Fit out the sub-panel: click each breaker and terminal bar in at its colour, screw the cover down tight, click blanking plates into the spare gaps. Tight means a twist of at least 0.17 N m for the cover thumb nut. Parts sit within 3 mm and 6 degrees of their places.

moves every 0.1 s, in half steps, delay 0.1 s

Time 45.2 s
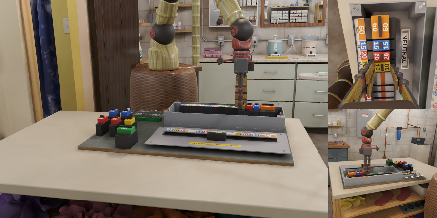C515 R570581576500600500473500404039e532442643

R497536503
R497534503
R497530503
R497516503
R498502501
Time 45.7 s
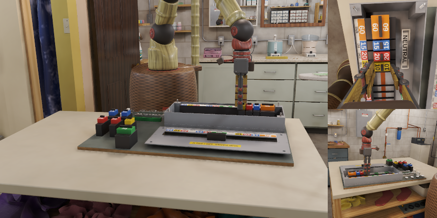C515 R570581576500600501473501404039e532442643

R497494500
R497490500497500500510
R497488500499500498509
hold
Re505492493
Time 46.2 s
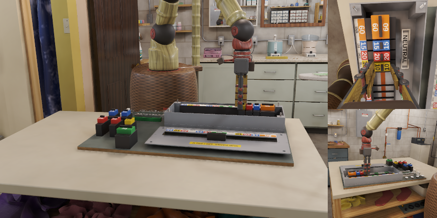C515 R570581575500600501473501404040e532441644

hold
hold
hold
hold
hold
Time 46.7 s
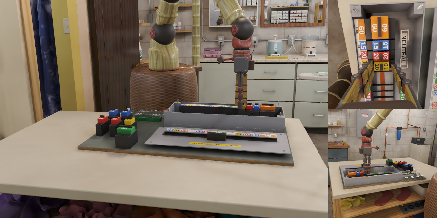C515 R570580575500600500473500404048e532440644

R497480503
R493462501500500500503
R467450486
R433456470
R398472449
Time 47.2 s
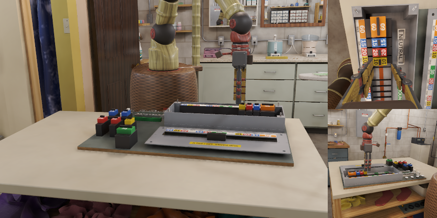C515 R564573573500600500473500404048e527436646

R378488438
R370498434
R371498433
R373496434
R369498437
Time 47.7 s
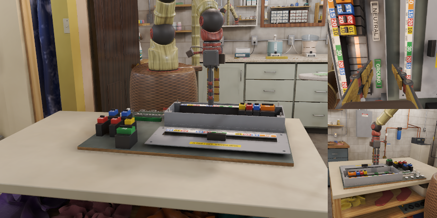C515 R534572556501600501473501404051e513438638

R371498436
R370498434
R370498434
R370498434
R371498436
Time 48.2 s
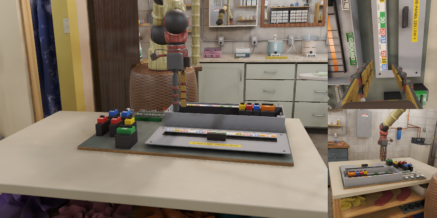C515 R502572539501600501473501404051e498445628

R373496434
R375496437
R379498439
R397502448
R419508458
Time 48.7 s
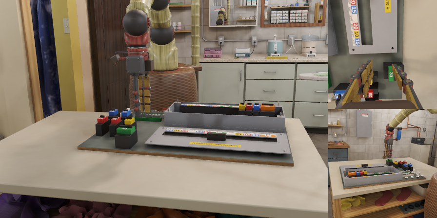C515 R471572524501600501473502404051e483457618

R450514474
R471518487
R492510496
hold
R503496503
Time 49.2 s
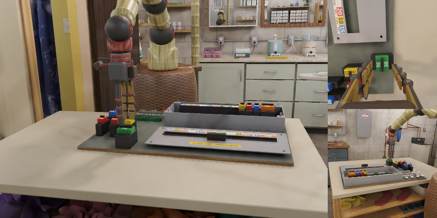C515 R463576520501600501473501404051e479463615

hold
hold
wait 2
R505496503
R507496505
hold
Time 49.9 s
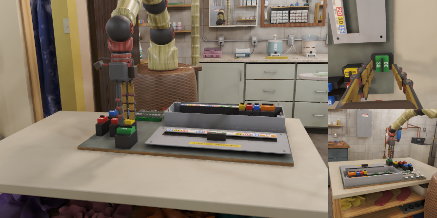C515 R464576520501600501473501404051e479462615

hold
hold
R501506502
R500516500
R500530500
R500534500500500503483
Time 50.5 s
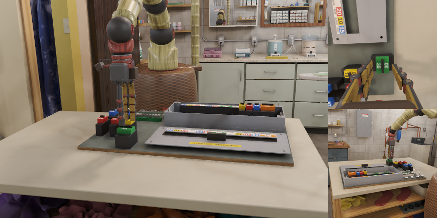C515 R464578520501600501473501404051e479464614

R501530502
R503520503500500500478
hold
hold
hold
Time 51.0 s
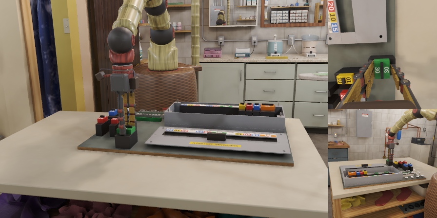C515 R464584519500600501473501404039e479467613

R501496502
hold
R501494502
R503480503
R505462503
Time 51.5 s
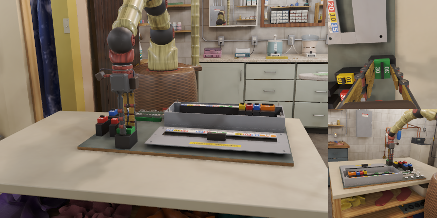C515 R464584519500600501473501404039e479467613

R519434513
R539416528
R568414547
R591426562
R607450572
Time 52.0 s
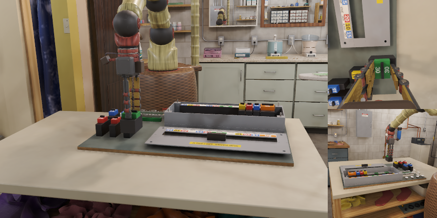C515 R473569525500600500473500404039e486451622

R613464573
R615478576
R615484576
R615490579
R615494579
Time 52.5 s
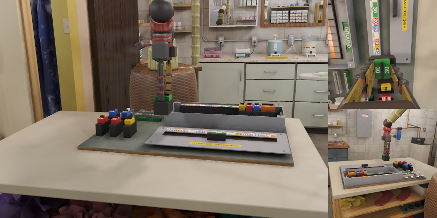C515 R501562543499600500473500404039e499437636

R615494579
R614496577
R614496577
R612496576
R610496575
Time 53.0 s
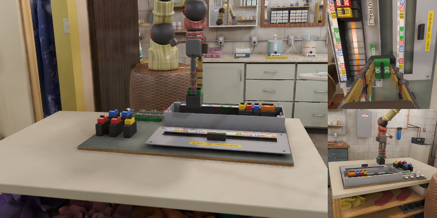C515 R530562562499600500473500404039e512430647

R604496572
R591496562
R572498549
R549500534
R529504523
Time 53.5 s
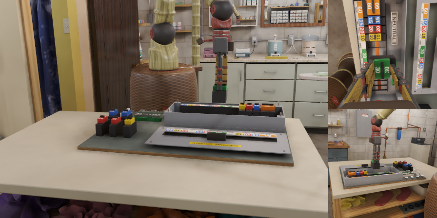C515 R553562577499600500473500404039e520428654

R512502511
hold
R498494501
hold
hold
